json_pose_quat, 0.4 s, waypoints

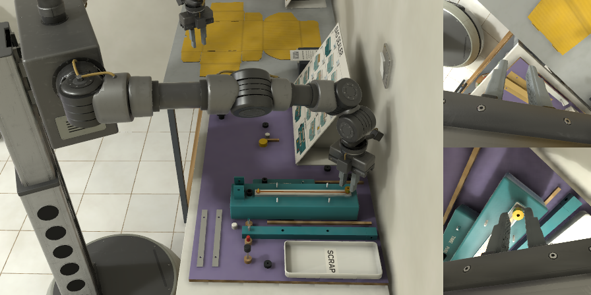R 684 -435 911, 0 0 -100, 45 -89 0, 22. L 511 341 984, 0 0 -100, 99 11 0, 28. Base. Camera 60 -1338 1973, 22 73 -65, 94 -33 -6
{"right": {"position": [0.684, -0.435, 0.911], "rotation": [0.001, 0.973, 0.233, 0.000], "gripper": 0.022}, "left": {"position": [0.511, 0.341, 0.984], "rotation": [0.000, 0.666, 0.746, 0.001], "gripper": 0.028}, "base": [0.000, 0.000, 0.000]}

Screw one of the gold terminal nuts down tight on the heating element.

{"right": {"position": [0.683, -0.436, 0.910], "rotation": [0.001, 0.909, 0.418, 0.000]}, "left": {"position": [0.510, 0.340, 0.985]}}
